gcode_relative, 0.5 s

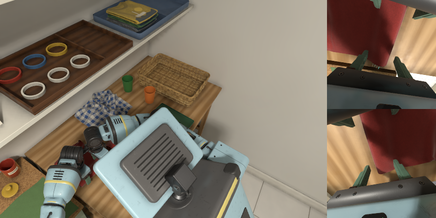R 590 -36 841, -1 0 -100, 100 -1 -1, 66. L 597 75 840, 0 0 -100, -100 1 0, 73. Base. Camera 74 288 1867, 33 -59 -74, -83 -56 7

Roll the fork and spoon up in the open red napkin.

T1 G91 G1 X-2.4 Y-0.1 Z-22.5 A0.0 B0.0 C0.0 S61.6
T2 G91 G1 X1.7 Y1.4 Z-21.6 A0.0 B0.0 C0.0 S73.3
